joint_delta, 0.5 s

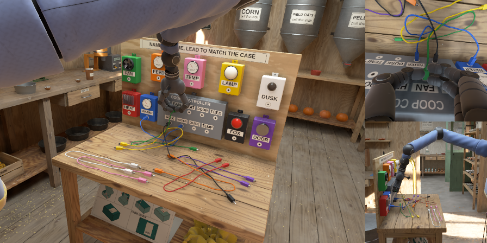R joints 111 26 -119 97 -59 1 60, 894 -98 166, 30 6 -95, -18 98 1, 4, tips 0 -14 160, 15 12 160, -15 14 162. Torso joints 720. Base. Camera -7 -684 542, 80 48 -37, 54 -84 8

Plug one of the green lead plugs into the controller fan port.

R505498493502505502506496t500508494i500496496m500492494 T499 B500500500
